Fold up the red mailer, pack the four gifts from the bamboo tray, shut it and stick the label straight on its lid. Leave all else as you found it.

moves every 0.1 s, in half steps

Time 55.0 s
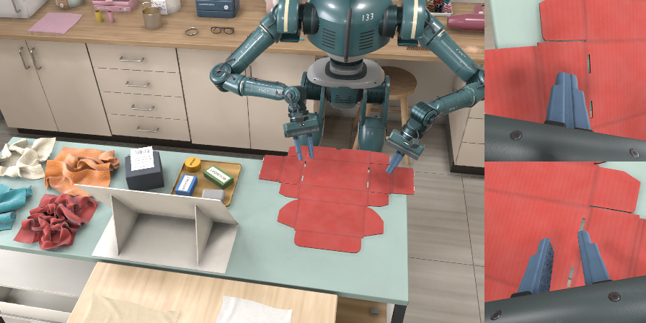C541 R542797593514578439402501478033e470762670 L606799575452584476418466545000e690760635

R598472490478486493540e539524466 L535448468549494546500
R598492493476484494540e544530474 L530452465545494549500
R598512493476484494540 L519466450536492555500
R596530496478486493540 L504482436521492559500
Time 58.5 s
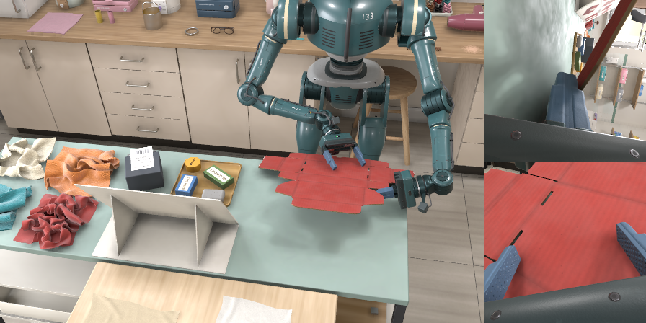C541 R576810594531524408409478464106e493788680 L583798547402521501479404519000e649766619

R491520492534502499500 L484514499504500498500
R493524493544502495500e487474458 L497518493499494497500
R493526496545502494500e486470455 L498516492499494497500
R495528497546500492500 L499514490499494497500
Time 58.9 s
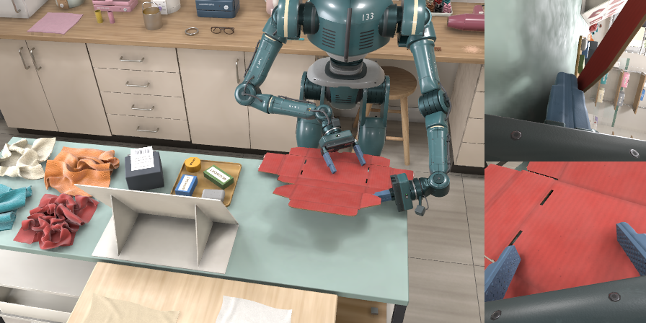C541 R576810592531546417408491461106e491783672 L582802546403524498476404517000e646766618

R496530499546500492500 L500508493
R496528502533500493500 L504484512505508503500
L510458533513520509500
L511448548516522508500
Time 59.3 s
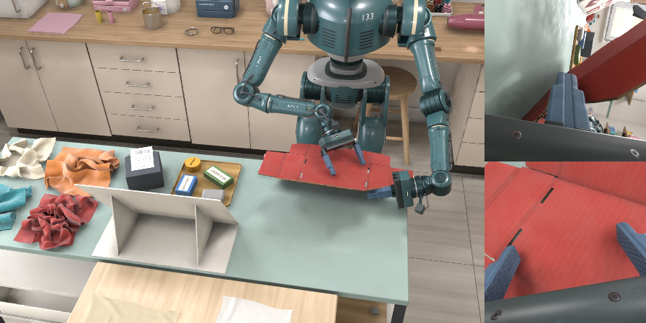C541 R576811592533557424408499460106e490779667 L583797550402521506480403514000e647765618

L513454556518518505500e555520522
L515466565518516502500e562526529
L514474569518516502500
L512484573514514500500
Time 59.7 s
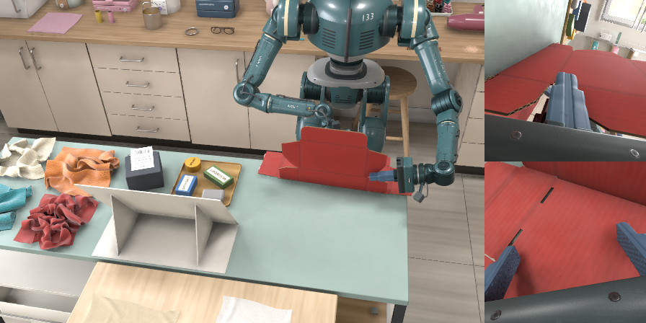C541 R576811592532556424409498460106e490780667 L586791562403518518483402505000e659771624

L511494574512510500500
L510508571507506500500
R498524503 L511520567503504499500
L514538562
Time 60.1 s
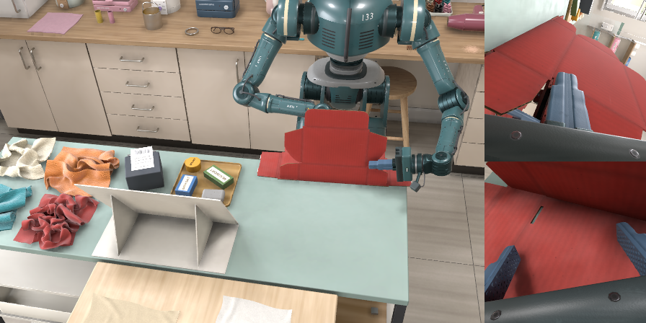C541 R575811592533557424409500460106e490779667 L589792577404517523482402501000e669777634

L514542552
L510534533
hold
hold
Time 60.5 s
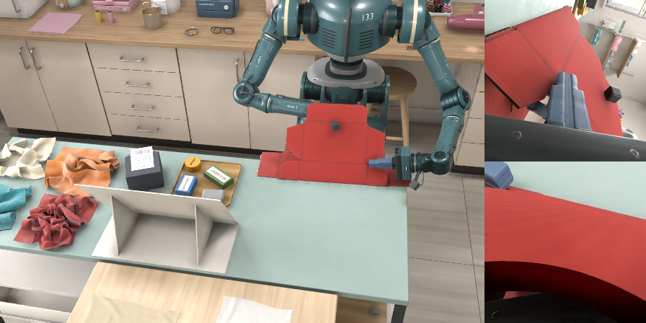C541 R576811592533557425408500460106e490779667 L591798584404517523483402501000e673780640

hold
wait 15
L499498494
L492482468
L486464441e471472452
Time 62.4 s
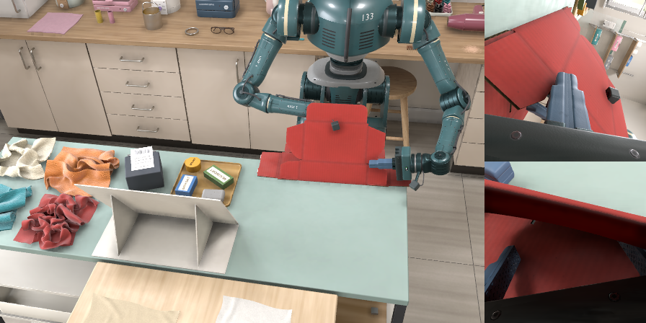C541 R576811592533557425408500460106e490780667 L590796582404517523482402501000e671779638

L481462423498498499500
L480474417496496499500
L479492412490492501500
L481508413486488503500
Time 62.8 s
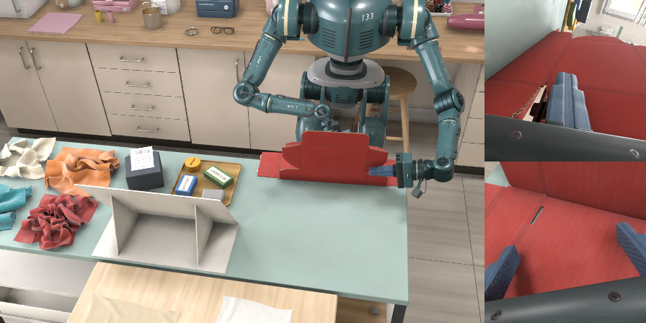C541 R576811592533557425408500460106e490779667 L587790567404518521482402503000e660772625

L489510445489490502500
L495506478
hold
hold
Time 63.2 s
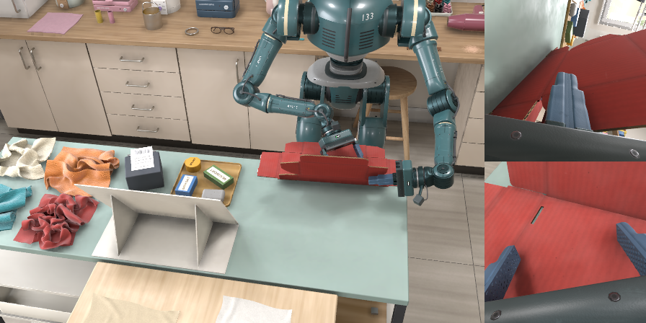C541 R576811592533557425408500460106e490779667 L585792558403518515483402508000e655769622

hold
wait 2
L499504497
hold
hold
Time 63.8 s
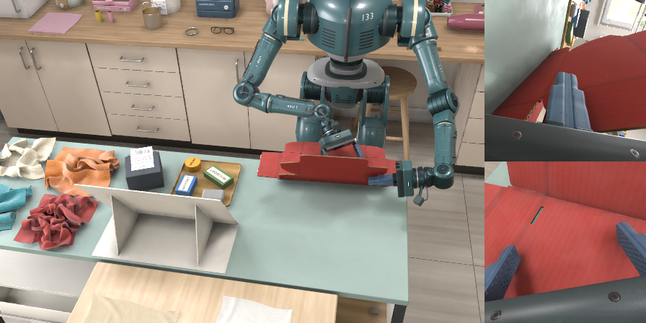C541 R576811592533557425408500460106e490779667 L585792558403518515483402508000e655769622

hold
L491522466491492499500
L487538439485486497500
L487532453489488498500
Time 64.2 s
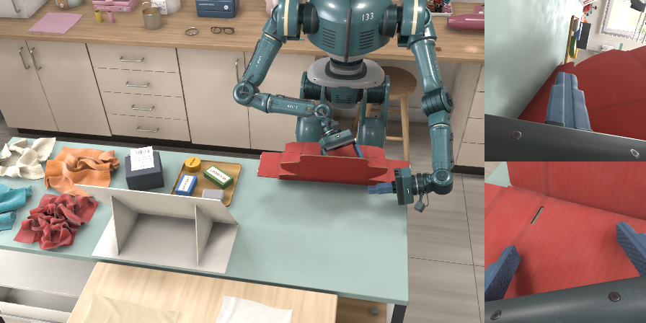C541 R576811592533557425408500460106e490779667 L583797551402520508482403513000e649766618

hold
hold
hold
L538502489487490498500
